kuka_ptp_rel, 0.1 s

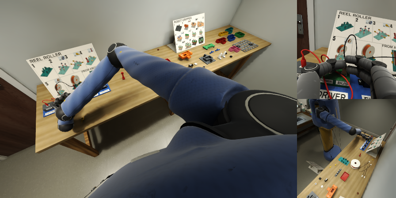R joints 79 -4 -120 89 -31 -98 -126, 837 252 918, 100 -1 -8, 0 -100 10, 0, tips 0 -13 158, 15 4 159, -15 11 160. Torso joints 755. Base. Camera 120 -38 1559, 50 -29 -82, -50 -87 0

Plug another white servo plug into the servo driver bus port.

PTP_REL {A1 -0.02, A2 -0.03, A3 -0.13, A4 -0.07, A5 0.03, A6 0.03, A7 0.11}
GRIP(0.2)
